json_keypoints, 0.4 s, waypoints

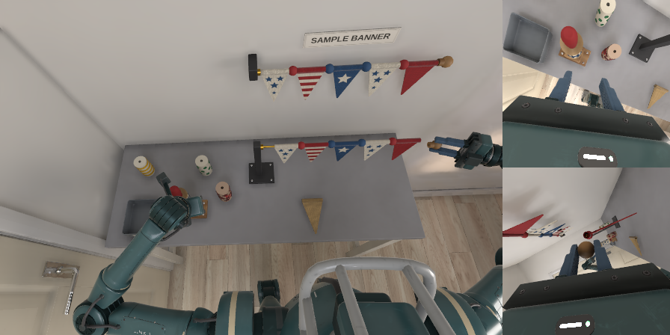R 546 -401 223, 36 93 -10, -26 0 -97, 28. L 365 363 243, 35 7 -94, 19 -98 0, 52. Base. Camera 136 146 990, 42 4 -91, -2 -100 -5
{"right": {"points": [503.3, -512.3, 234.8, 552.2, -400.7, 246.0, 539.7, -400.9, 199.6]}, "left": {"points": [322.9, 354.8, 355.5, 371.5, 327.4, 243.3, 357.7, 398.0, 243.2]}, "base": [0.0, 0.0, 0.000]}

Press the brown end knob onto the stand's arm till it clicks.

{"right": {"points": [509.5, -509.8, 232.4, 554.8, -398.2, 229.9, 549.5, -398.4, 210.6]}, "left": {"points": [322.8, 354.8, 355.3, 371.3, 327.4, 243.1, 357.5, 398.0, 242.9]}, "base": [-0.1, -0.1, 0.000]}
